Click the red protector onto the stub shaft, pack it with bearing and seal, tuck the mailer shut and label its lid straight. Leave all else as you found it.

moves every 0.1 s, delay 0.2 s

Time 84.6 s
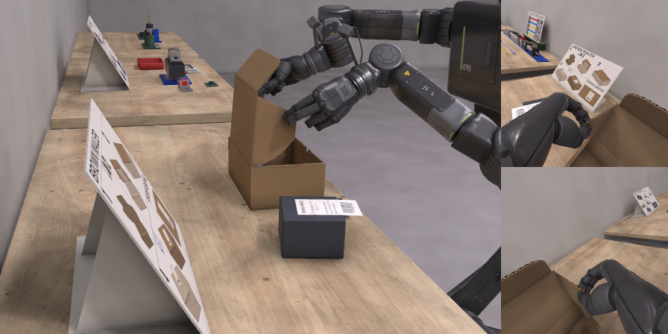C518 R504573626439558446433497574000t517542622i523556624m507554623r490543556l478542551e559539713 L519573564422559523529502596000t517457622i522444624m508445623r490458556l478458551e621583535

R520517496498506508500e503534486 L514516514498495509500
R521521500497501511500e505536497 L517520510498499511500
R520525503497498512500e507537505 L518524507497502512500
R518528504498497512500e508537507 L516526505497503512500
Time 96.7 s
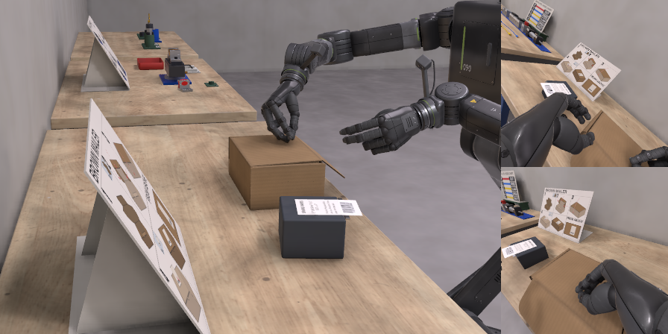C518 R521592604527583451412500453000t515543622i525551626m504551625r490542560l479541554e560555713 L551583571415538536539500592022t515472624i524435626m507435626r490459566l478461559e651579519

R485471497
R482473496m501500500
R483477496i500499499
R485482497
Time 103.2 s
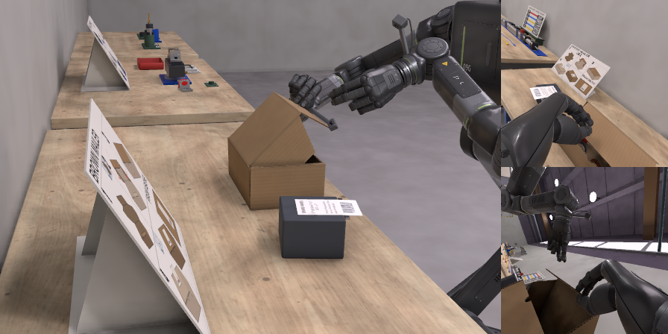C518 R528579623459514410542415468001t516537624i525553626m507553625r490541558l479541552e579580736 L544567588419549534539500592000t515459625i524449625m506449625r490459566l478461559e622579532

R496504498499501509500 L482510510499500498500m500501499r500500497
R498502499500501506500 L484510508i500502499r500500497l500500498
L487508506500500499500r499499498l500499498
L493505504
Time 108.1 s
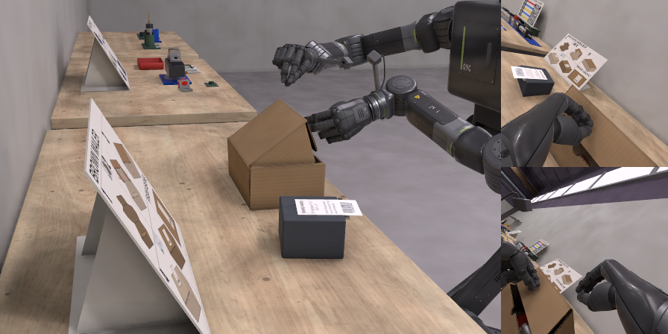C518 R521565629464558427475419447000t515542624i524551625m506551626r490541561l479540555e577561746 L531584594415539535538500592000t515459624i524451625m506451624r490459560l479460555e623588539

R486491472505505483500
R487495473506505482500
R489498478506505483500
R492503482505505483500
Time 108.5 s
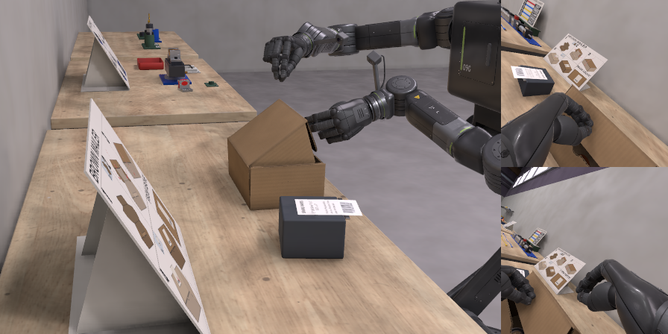C518 R516561619476571434451432445000t515542624i524551625m506551626r490541562l479540555e568553737 L531584594415539535538500592000t515459624i524451625m506451624r490459560l479460555e623589539

R494507485505506483500 L499499500
R495509487505506482500
R495509488505505482500
R495510488506505482500
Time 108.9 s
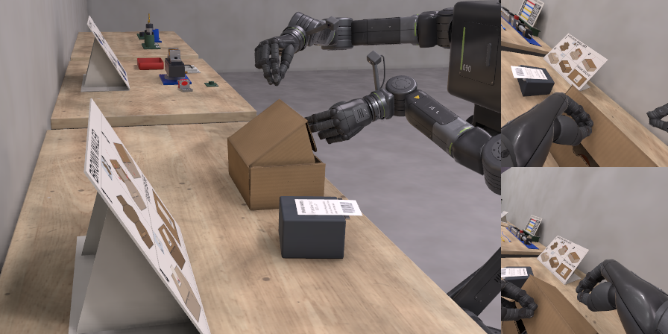C518 R513562612491580440433451445000t515542624i524551625m506551626r490541562l479540555e563548726 L530584594415539535538500592000t515459624i524451625m506451624r490459560l479460555e623589539

R495510488506505483500e494491476
R496510488505505483500e495492476
R496511489505505483500
R498512489505505483500
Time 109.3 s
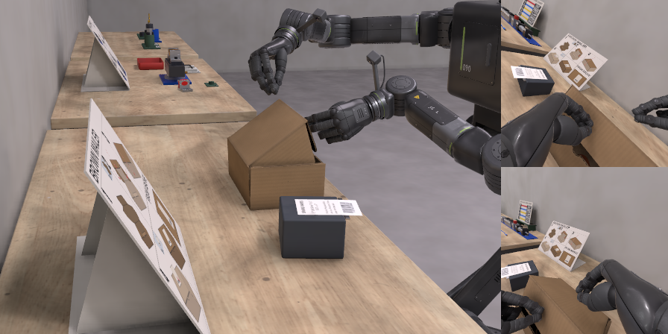C518 R511567607508584446419474447000t515542624i524551625m506551626r490541562l479540555e560545717 L530584594415539535538500592000t515459624i524451625m506451624r490459560l479460555e623589539

R500513491505504485500
R504513496503503491500
R507512500
R506507502
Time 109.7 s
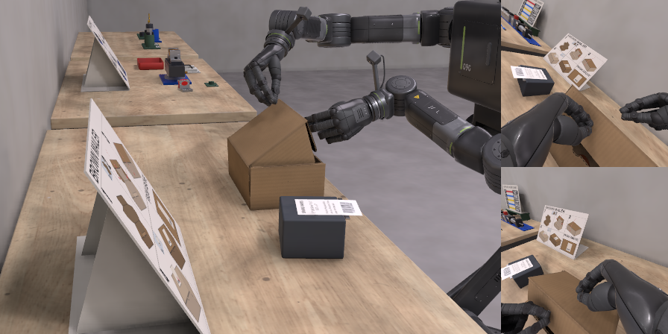C518 R511572603525583450412497452000t515542624i524551625m506551626r490541562l479540555e558544707 L530584594415539536539500592000t515459624i524451625m506451624r490459560l479460555e623588539

hold
hold
hold
hold
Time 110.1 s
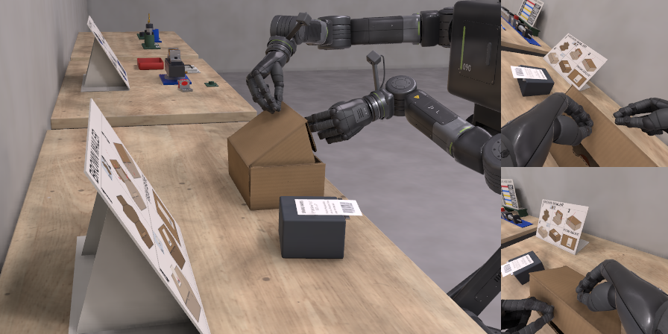C518 R512575603526583451412500453000t515542624i524551625m506551626r490541562l479540555e558545707 L530584594415539536539500592000t515459624i524451625m506451624r490459560l479460555e623588539

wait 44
R502501501 L499502500500500501500
R503503501 L499505500500500502500
R505504501 L499508500
R506504501 L500508500
R507506502 L502510500
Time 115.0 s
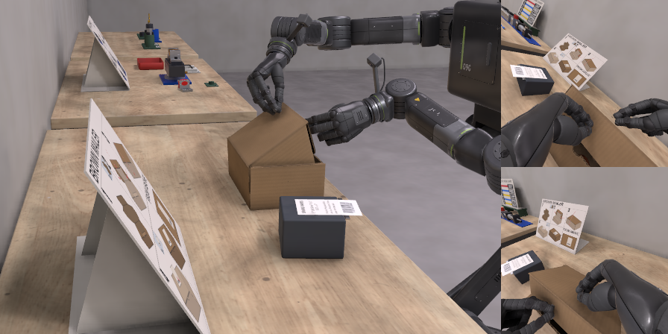C518 R513576603526583451412500453000t515542624i524551625m506551626r490541562l479540555e558545708 L530585594415538536539500592000t515459624i524451625m506451624r490459560l479460555e623589539

R506507502 L503511501
R506506502 L503510501
R506505502 L503509501t500496499
R505505502 L503508501
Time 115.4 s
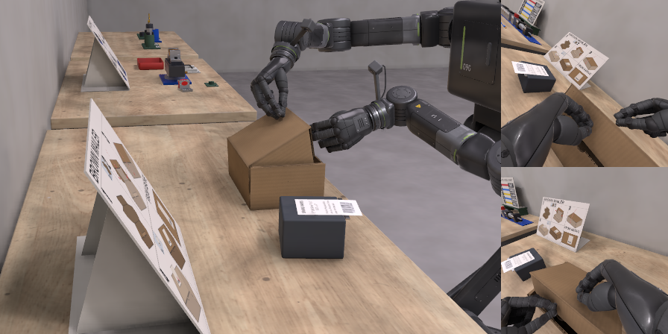C518 R515579603526583451412500453000t515542624i524551625m506551626r490541562l479540555e559547709 L531589594414538536539500592000t515459624i523452624m506450625r490459560l479460555e626591539

R505505501 L503507501
L502504501
R502501500 Le499499498
Lt501497498
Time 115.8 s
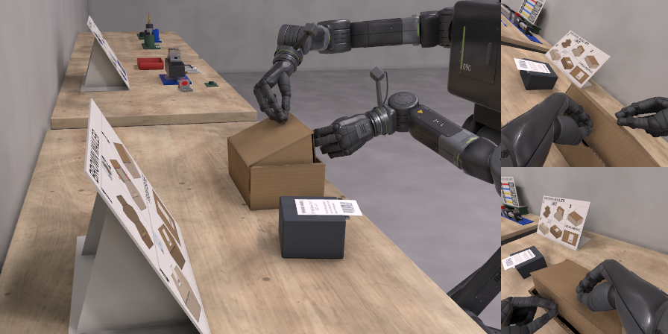C518 R517581604526583451412500453000t515542624i524551625m506551626r490541562l479540555e559548711 L532593595415538536539500592000t514459625i523452624m506450625r490459560l479460555e627592539

Li500499500
hold
Lt500496499
hold
hold
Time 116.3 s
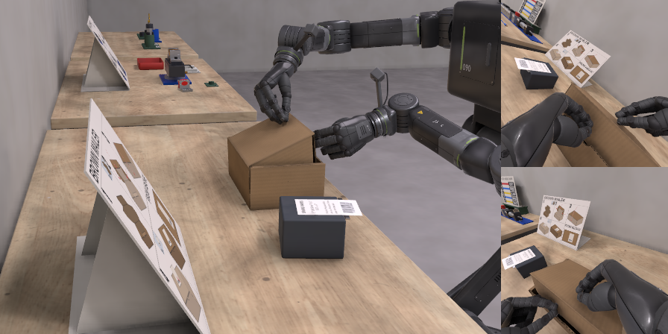C518 R517582603526583451412500453000t515542624i524551625m506551626r490541562l479540555e559548711 L532593595415538536539500592000t514460624i523451624m506450624r490459560l479460555e627592539

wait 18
Lt500497499
hold
hold
hold
hold
hold
hold
hold
hold
hold
hold
hold
hold
hold
hold
hold
R503502501e500498502 L503499501
R504506502 L508498502
R506511502t501506498i499497499m500497498 L517493504
R507515502t501511496i499494498m499494497r500500499 L525487502
R507516502t502516494i498492497m499492496r500501498l500500498 L528483486t500501500i500497501m500497501r500500501l500500501e517490481
R507516502r500500497 L526481467t500508500i502490501m501490501r500500502l501501502e527479467
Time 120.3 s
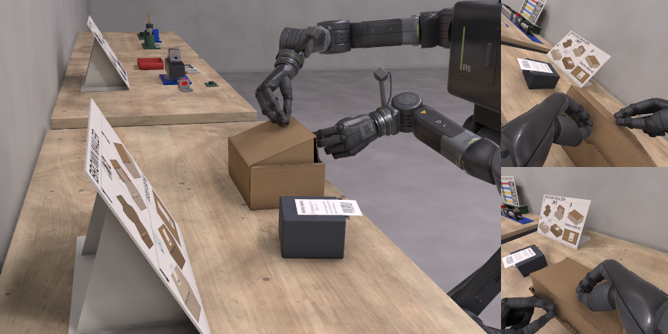C518 R518584604526583451412500453000t515542624i524551626m507550625r490541562l479540555e559549712 L535592595415538536539500592000t514459624i524450625m506450624r490459560l479460555e628593539

R506516502t501514494m499493496r500500497l500501498 L522482454t500513500i501488501m500487500r500499504l500501504e536471460
R505516501t501512495i498494497m499494497r500501498l500501498 L519484452i500488500m500488500l500501504e540469461
R503513501t501513495 L515486458i499493500r500500502l500500502e536469469
R503511501t501512495r499501498l500501498 L511489469r500501501l500500501e528474478
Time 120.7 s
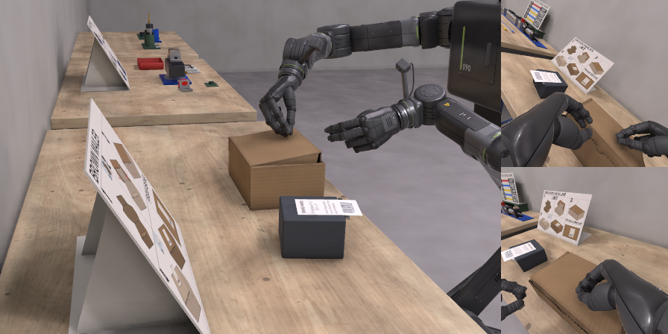C518 R521591604526583451412500453000t515544624i524550625m506550625r490541559l478540553e560552713 L545586584414538535538500592009t514466624i525442626m506442625r490459563l479461557e638586527

R502507501t501503499i499498499m500498499r499501498l500501498 L506493483r500501501e516485488
R501506501t501502499i500499500m500499500r500500499l501500500
Rr500499502l501499502 Lr500501501
Rr500499503l501499503 Ll501500500
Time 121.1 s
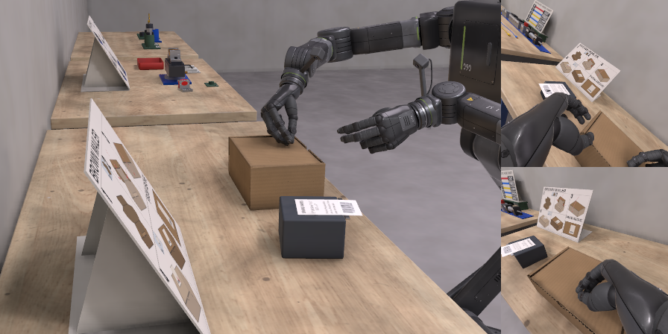C518 R521595604526583451412500453000t515543624i524550625m506550625r490543556l478542551e560554713 L550582570415538536539500592022t515472624i524435626m506435625r490459565l478461559e649576518

hold
Ri499498499r500500502l500499502
hold
hold
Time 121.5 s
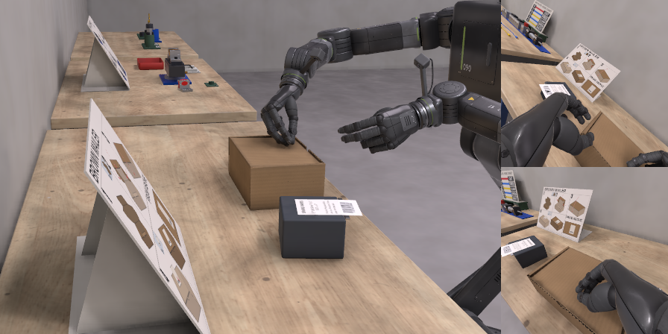C518 R521595604526583451412500453000t515542624i524551625m506549624r490542559l479541554e560554713 L550582570415538536539500592023t515472624i524435626m506435625r490460566l479461560e650576518

hold
L500499502
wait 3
R501493502 L500506493503502502500
R498484504 L500516484507504504500
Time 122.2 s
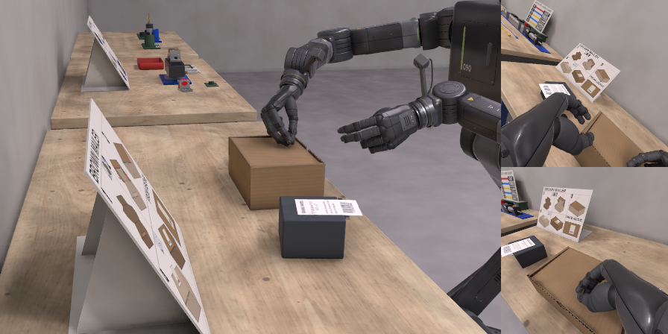C518 R521595604526583451412500453000t515542624i524551625m506549624r490542560l478540555e560554713 L550582570414538536539500592023t515472624i524435626m506435625r490460566l479461560e649576518

R484477509 L502527473510506506500e541494493
R471478514i499497499m500499499 L503531467511508508500e547500498
R462484516 L505527465507510509500e544501501
R460489513 L506518468500511508500e538503504
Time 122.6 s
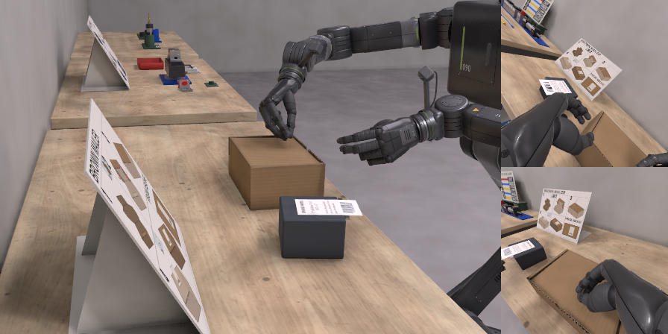C518 R519591606526583451412500453000t515542624i524551625m506550625r490542560l478540555e560552714 L549587565415530542543495590023t515472624i524435626m506435625r490460566l479461560e658574515

R467495507 L507503477491509506500e527501503
R477499504 L508491486485507505500e519496501
R489501502 L507483493481506504500e513491498
L507481495481506504500e511489497
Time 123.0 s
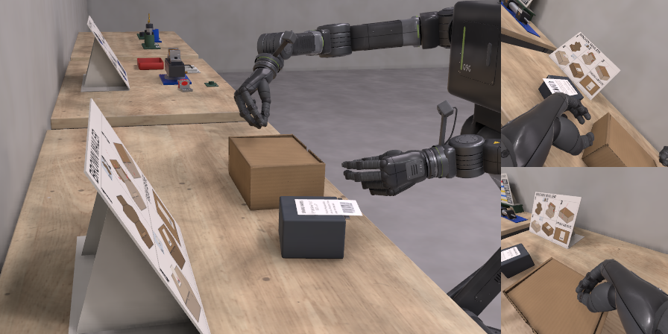C518 R504586611526583451412500453000t515542624i524551625m506550625r490542560l478540555e559551710 L551595552419521555555498583023t515472624i524435626m506435625r490460566l479461560e674575516

L507481495481506504500e510489497
L507481494481506504500e510490498
L507481495481505503500e510490498
L507481495482505503500e510489498
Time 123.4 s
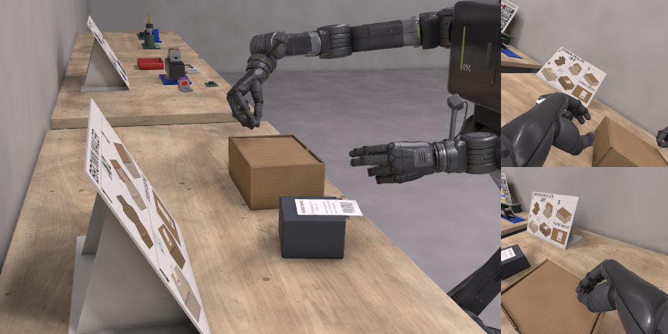C518 R501587611526583451412500453000t515542624i524551625m506550625r490542560l478540555e559551708 L554589549422530555562523575023t515472624i524435626m506435625r490460566l479461560e678570515

L507481495482506504500e509487498
L507481495481506504500e509486498
Rm500498499 L507482495481506504500e508486498
L507482496481506503500e508487498
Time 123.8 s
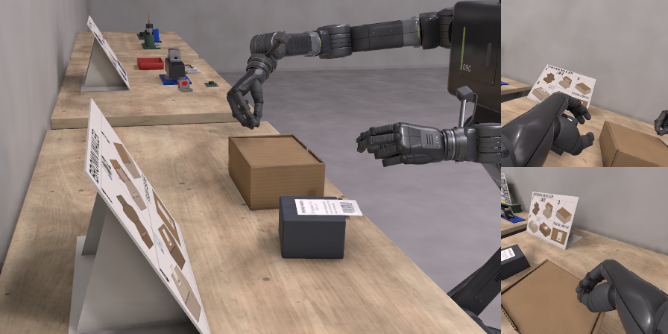C518 R501587611526583451412500453000t515542624i524551625m506550625r490542560l478540555e559551708 L556582546424540552565544562023t515472624i524435626m506435625r490460566l479461560e682565514

L507482495482505503500e509491500
L507483495482505504500e509494501
L507487493481504504500e509498502
L506493490481501503500e509502503
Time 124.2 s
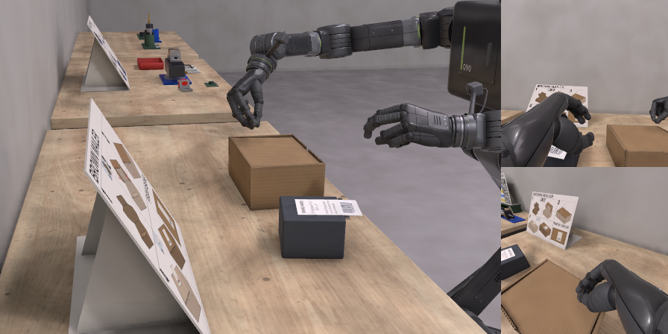C518 R501587611526583451412500453000t515542624i524551625m506550625r490542560l478540555e559551708 L559575543426550546567561542023t515472624i524435626m506435625r490460566l479461560e686560513

L505500487481498504500e508508505
Rt500503499 L503508485481495504500e507513506
L502516484483493504500e505516507
L501521483484491504500
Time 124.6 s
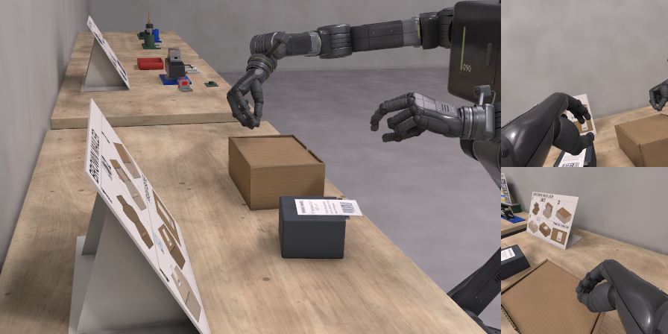C518 R501587611526583451412500453000t515542624i524551625m506550625r490542560l478540555e559551708 L561573538424556533564573523023t515472624i524435626m506435625r490460566l479461560e689560514

L501524482484490504500
L500525481484489505500
L500525480484489505500e501530513
L500525481485489504500e500529514
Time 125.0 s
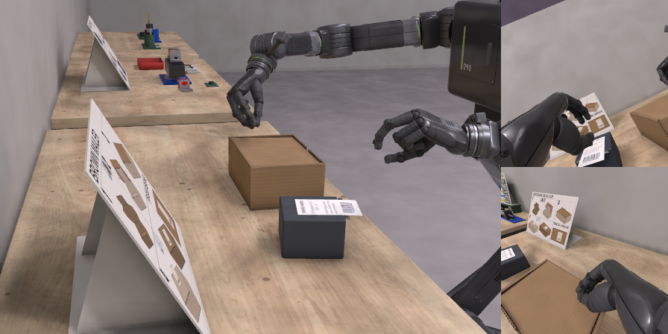C518 R501587611526583451412500453000t515542624i524550625m506550625r490542560l478540555e559551708 L561581530418556510557581512023t515472624i524435626m506435625r490460566l479461560e691567517

L500520485487491503500e499524512
L500514491491494502500
L501507496495497501500
L501502499
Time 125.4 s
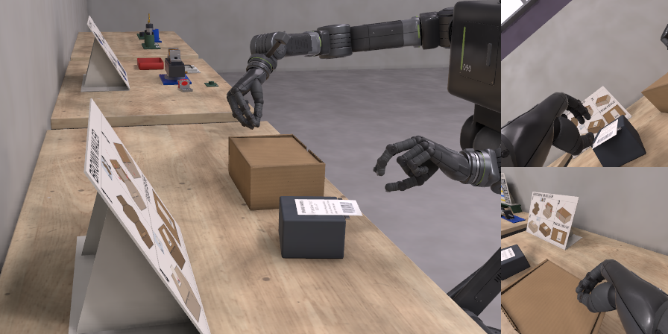C518 R501587611526583451412500453000t515542624i524550625m506550625r490542560l478540555e559551708 L560591521415551487551586502023t515472624i524435626m506435625r490460566l479461560e691579522

hold
hold
L495506500
L489513500
